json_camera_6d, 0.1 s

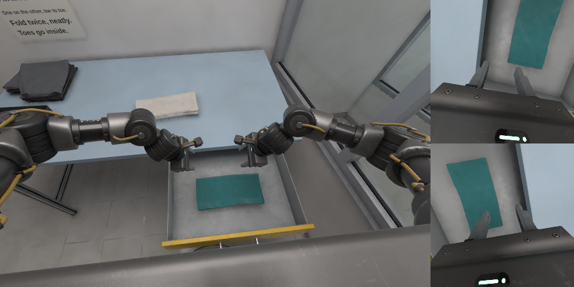R 107 52 757, -33 32 89, -7 -95 31, 53. L -91 64 750, 29 28 91, 7 95 -31, 53. Base. Head -6 56. Camera 1531, 0 -56 -83
{"right": {"position": [0.107, 0.052, 0.757], "rotation": [-0.940, -0.040, -0.338, -0.072, -0.948, 0.311], "gripper": 0.053}, "left": {"position": [-0.091, 0.064, 0.750], "rotation": [0.953, -0.158, -0.257, 0.072, 0.947, -0.314], "gripper": 0.053}, "base": [0.000, 0.000, 0.000], "head": [-0.104, 0.979]}

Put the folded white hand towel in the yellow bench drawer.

{"right": {"position": [0.098, 0.038, 0.756], "rotation": [-0.945, -0.049, -0.322, -0.058, -0.948, 0.313], "gripper": 0.053}, "left": {"position": [-0.101, 0.048, 0.751], "rotation": [0.953, -0.144, -0.266, 0.055, 0.948, -0.315], "gripper": 0.053}, "base": [0.000, 0.000, 0.000], "head": [-0.104, 0.979]}
